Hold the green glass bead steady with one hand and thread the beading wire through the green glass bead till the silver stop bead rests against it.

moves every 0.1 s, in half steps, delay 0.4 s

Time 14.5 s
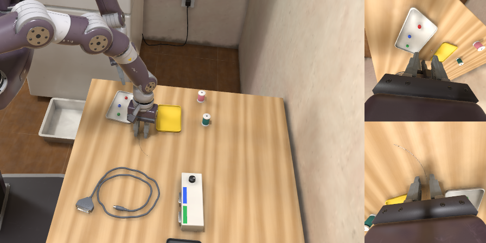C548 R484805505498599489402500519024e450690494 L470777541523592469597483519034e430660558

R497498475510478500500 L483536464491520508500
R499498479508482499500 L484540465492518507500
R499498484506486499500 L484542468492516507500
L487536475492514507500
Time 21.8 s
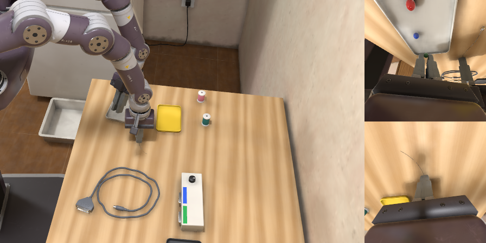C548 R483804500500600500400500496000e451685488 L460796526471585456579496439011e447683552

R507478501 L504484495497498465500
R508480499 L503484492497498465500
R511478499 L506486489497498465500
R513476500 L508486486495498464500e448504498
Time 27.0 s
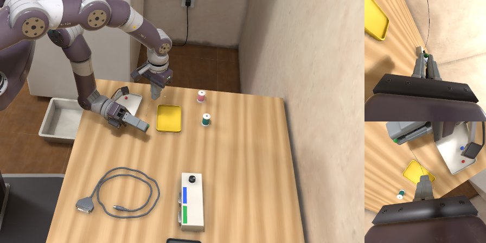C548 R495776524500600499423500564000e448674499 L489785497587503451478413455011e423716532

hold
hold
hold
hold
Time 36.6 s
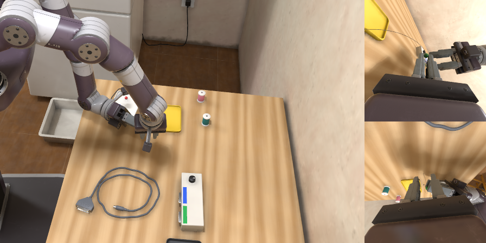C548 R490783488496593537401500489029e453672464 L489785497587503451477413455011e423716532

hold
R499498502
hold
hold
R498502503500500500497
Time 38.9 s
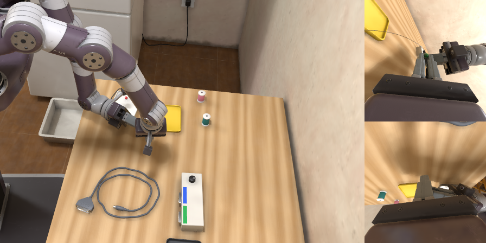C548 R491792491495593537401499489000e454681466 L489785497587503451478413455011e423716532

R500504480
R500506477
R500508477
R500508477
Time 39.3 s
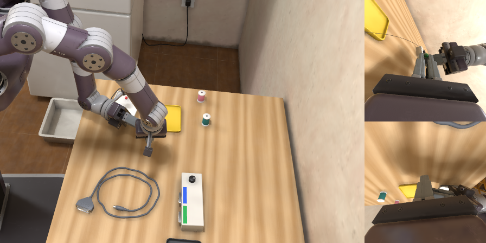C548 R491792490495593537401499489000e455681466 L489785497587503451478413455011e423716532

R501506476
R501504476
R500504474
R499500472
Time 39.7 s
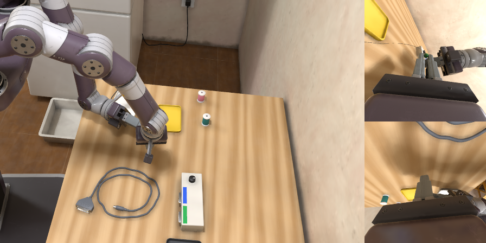C548 R492794486495593538401499489000e455683463 L489785497587503451478413455011e423716532

R501496466
R502488461
R500484457
R500482457
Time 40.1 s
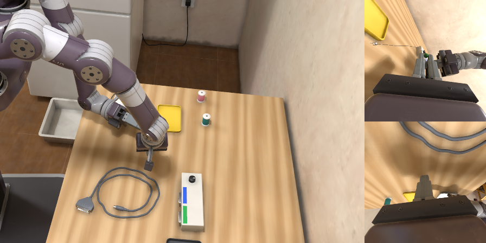C548 R492796479495593538401499489000e455685459 L489785497587503451478413455011e423716532

R499484459
R501486463
R502490468
R501494473
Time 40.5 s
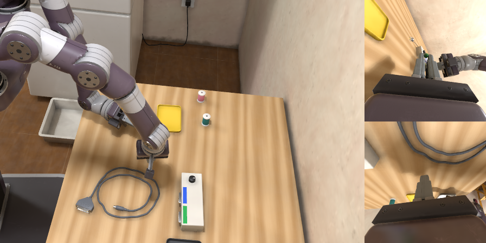C548 R493793470496592538401500489000e455684453 L489785497587503451477413455011e423716532

R500498477498500499500
R499500482
R499500484
R500498487
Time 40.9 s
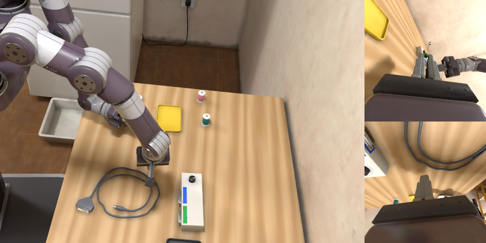C548 R494791462495592538401500489000e454682448 L489785497587503451478414455011e423716532

R499498492
hold
hold
hold
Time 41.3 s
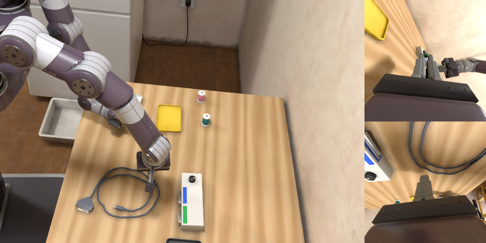C548 R494791458496593537401500489000e454683445 L489785497587503451478414455011e423716532

hold
hold
hold
hold
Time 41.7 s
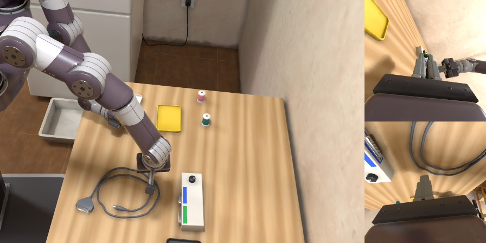C548 R494791457496593537401500489000e454683445 L489785497587503451478414455011e423716532

hold
hold
hold
hold
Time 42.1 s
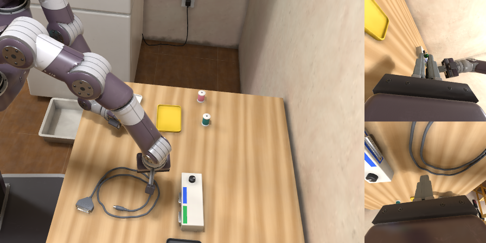C548 R494791457496593537401500489000e454683445 L489785497587503451478414455011e423716532

hold
hold
hold
R498498499
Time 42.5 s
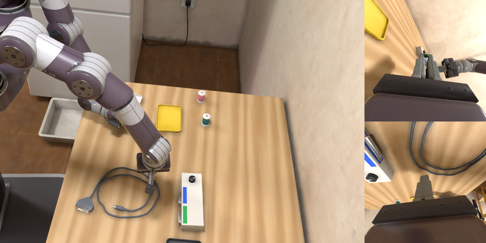C548 R494791457496593537401500489000e454683445 L489785497587503451478414455011e423716532

hold
R498498499
hold
hold
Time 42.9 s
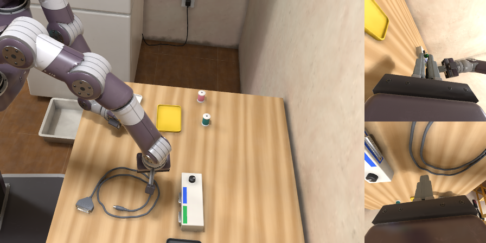C548 R494791457496593537401500489000e454683445 L489785497587503451478414455011e423716532

hold
hold
R499498504 L499498502497498508500
R499498507497498500500 L498500503495496514500
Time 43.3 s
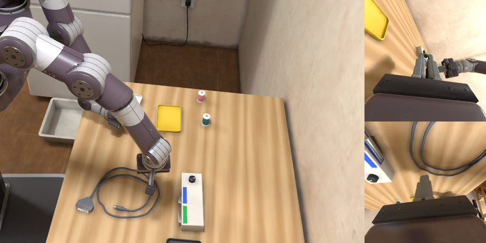C548 R494792456496593537401500489000e454683444 L489785497587503451478414455011e423716532

R498500509494496498500 L496502505491494521500
R499502512494496498500 L496502505489492527500
R500502513494496498500 L497504508488490529500
R501502511492496497500 L497504510488490529500
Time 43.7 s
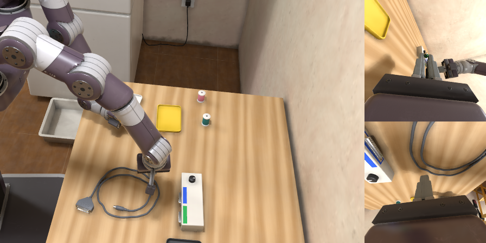C548 R494792457496593537401500489000e454684444 L489785497587506452481412456011e423715532

R503504512493498499500 L497504513487490530500
R503504515493498499500 L496506515488490531500
R504504518492496497500 L497508518490490530500
R505504519492496497500 L497508520490490530500
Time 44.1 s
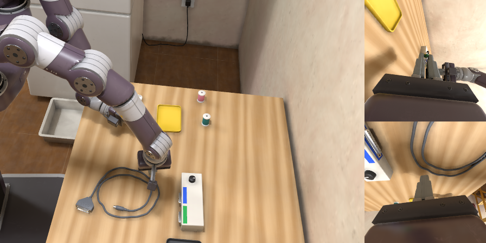C548 R495792459496594533401500486000e455683447 L489786498588517455499407462011e424709530

R504504521494496498500 L497506520490490530500
R504504521494496498500 L497506520488490529500
R506506522494496498500 L497508520487490530500
R506506522494496498500 L497508520488490531500
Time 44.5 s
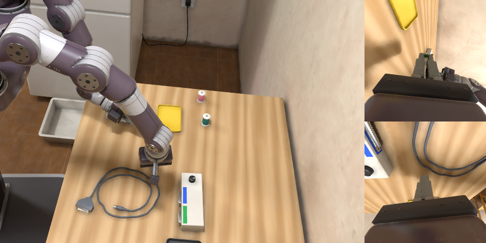C548 R496794461496596528401501484000e455683451 L488788501585533460523407472011e425701530

R504506524493496499500 L498506522490492530500
R504504524494498498500 L497508523490492530500
R506506522494498498500 L496510522490490530500
R504506521492496497500 L498508519488490529500
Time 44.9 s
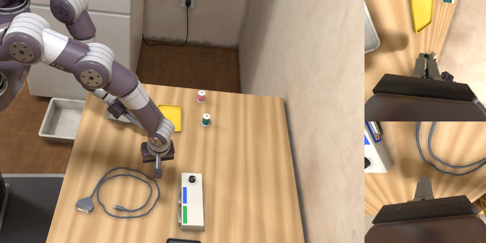C548 R497796466497597523402501480000e456684455 L488790505578550462548414485011e428694533

R504506521492496497500 L498508519488490529500
R504506518494496498500 L498508519488490531500
R504506518494496498500 L499508517488492531500
R503506515493496499500 L499510517488492529500
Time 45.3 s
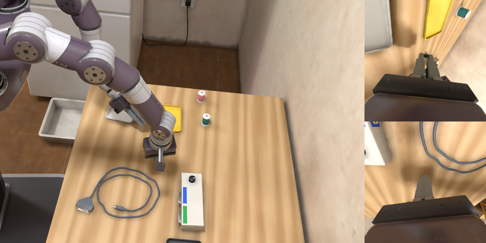C548 R499797471497598518402501478000e457686460 L487792510568563463567426496011e431689536

R503506512493496499500 L499510514488490529500
R501508511494496498500 L499510512490490530500
R501506508494496498500 L500510510490490530500
R501506506494498498500 L501510506488490529500
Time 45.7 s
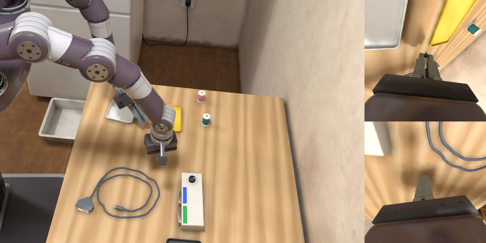C548 R500799475498599512403501475000e457688465 L487794513554574460582444508011e435685540

R499506502494498498500 L500510503488490529500
R497506500494496498500 L502510501488490529500
R500508500492496497500 L502510501488490529500
R500508500491496498500 L500510503489490527500
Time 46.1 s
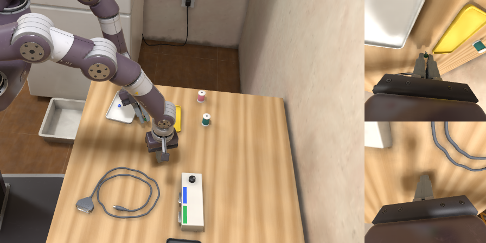C548 R501801477498600507404500472000e457690468 L487797516540581457592465519011e442684544

R497504500 L499508502490492523500
R496502499496498499500 L499506502492494517500
hold
R497500500
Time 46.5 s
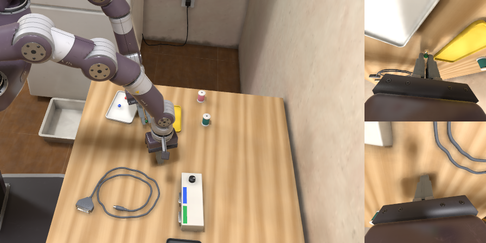C548 R501803477500600503405501470000e457692470 L488800516526584452595486527011e449686546

L498498499500500500500
L498498499
hold
hold
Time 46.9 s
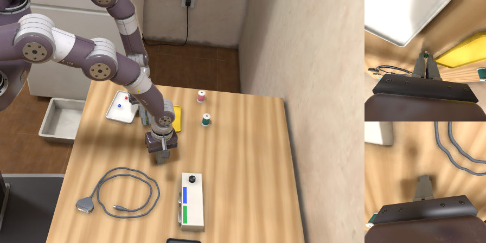C548 R501804477500600499405500468000e456693471 L488801516517584448595500532011e452688548

hold
hold
hold
L497500500
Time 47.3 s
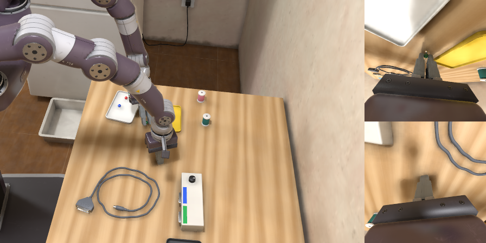C548 R501804477500600499405500468000e456693471 L488801516517584448595500532011e452688548

L497502500
L497504500
L498504499
L498504499
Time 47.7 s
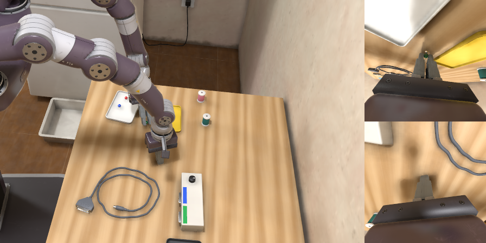C548 R501804477500600499405500468000e456693471 L488801516517584448595500532011e452688548

L499502502
L499502502
L497504500
L497498500
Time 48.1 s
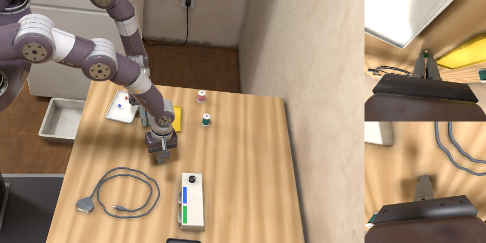C548 R501804477500600499405500468000e456693471 L488803516517584448595500532011e452689548

hold
hold
hold
hold
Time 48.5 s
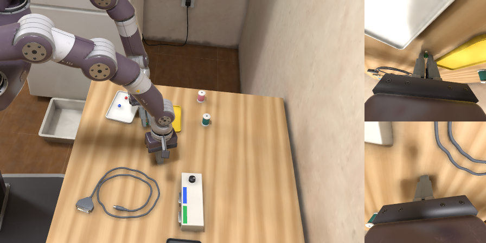C548 R501804477500600499405500468000e456693471 L488803516517584448595500532011e452690548

hold
hold
hold
hold
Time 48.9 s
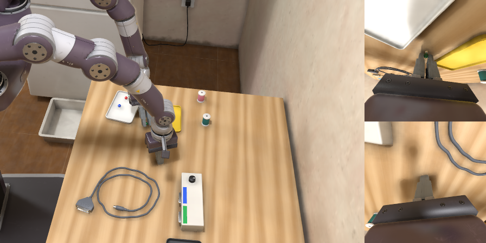C548 R501804477500600499405500468000e456693471 L488803516517584448595500532011e452690548

L498498499500500500515
hold
hold
hold
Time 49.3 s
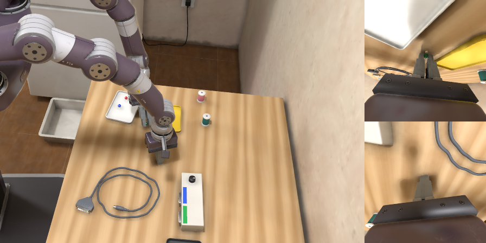C548 R501804477500600499405500468000e456693471 L488803516517584448595500532011e452690548

L497496500
L496492502
L496488502
R500498497 L498482503
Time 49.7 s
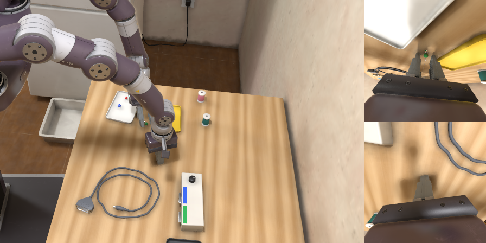C548 R501804477500600499405500468000e456693471 L488803516517584448595500532026e452690548

R501498493 L496478505500500500503
R500498490 L495470509
R500498490 L492464514500500500506
R502496491 L491458518
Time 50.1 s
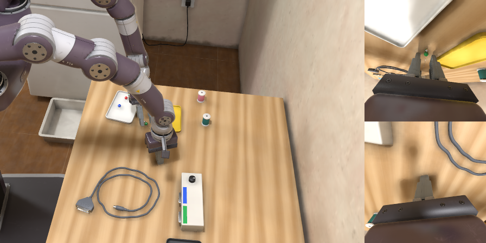C548 R501804477500600499405500468000e456693471 L488801516517584448595500532026e452688548

R502496491 L490456523500500500503
R499498494 L493462519
R498498499500500500540 L492474514
R498498499500500500540 L494486508
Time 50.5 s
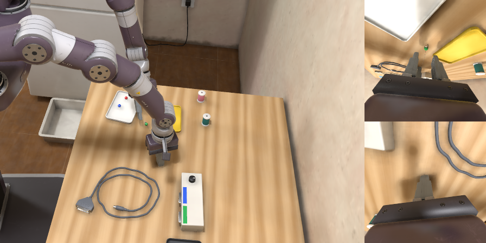C548 R502804475500600499405500468000e457693470 L487795519518584449595500532035e452682550

R498498499500500500536
R497498500
hold
hold
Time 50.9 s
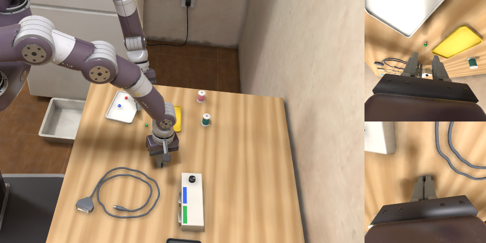C548 R502804474500600499405500468022e457694469 L486788523518584449595499532038e451674553

hold
R497490500
R497478500
R497462500
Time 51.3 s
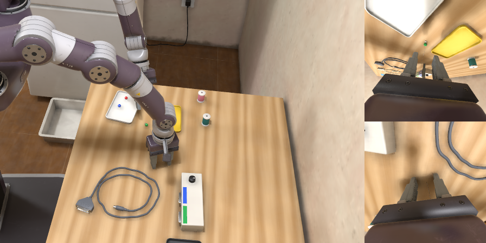C548 R502804474500600499405500468042e457694469 L486788523518584448595500532038e451674553

R497450500
R499442502
R497442500
R497454500
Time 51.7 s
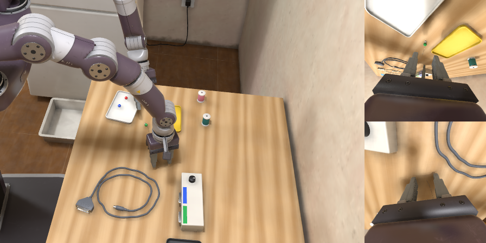C548 R502802474500600499405500468042e457691469 L486788523517584448595500532038e451674553

R498470499
R498484499
hold
hold
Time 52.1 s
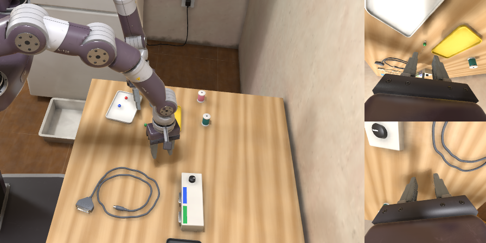C548 R502789474500600500405500468042e456680469 L486788523517584448595500532038e451674553

hold
hold
hold
hold
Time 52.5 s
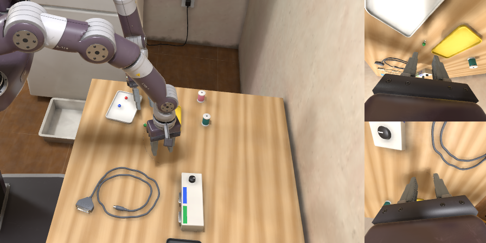C548 R502787474500600499405500468042e456677469 L486788523517584448595500532038e451674553

hold
hold
hold
hold
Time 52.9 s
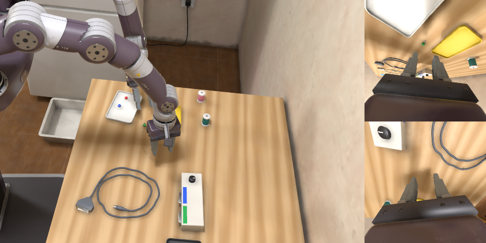C548 R502787474500600499405500468042e456677469 L486788523518584448595500532038e451674553

hold
hold
hold
hold
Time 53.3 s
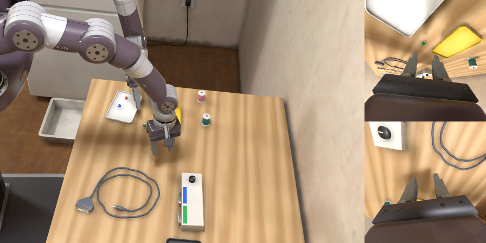C548 R502787474500600499405500468042e456677469 L486788523518584448595500532038e451674553

hold
hold
hold
hold
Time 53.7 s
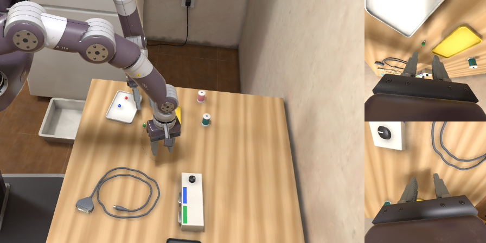C548 R502787474500600499405500468042e456677469 L486788523518584448595500532038e451674553

hold
hold
hold
hold
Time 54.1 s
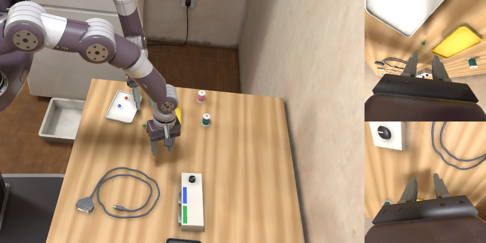C548 R502787474500600499405500468042e456677469 L486788523518584448595500532038e451674553

hold
hold
hold
hold
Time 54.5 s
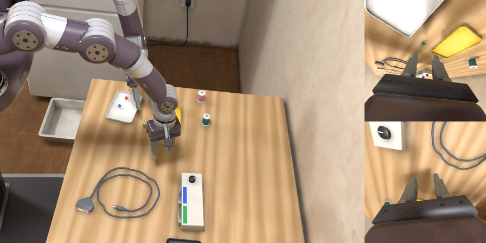C548 R502787474500600499405500468042e456677469 L486788523518584448595500532038e451674553

done
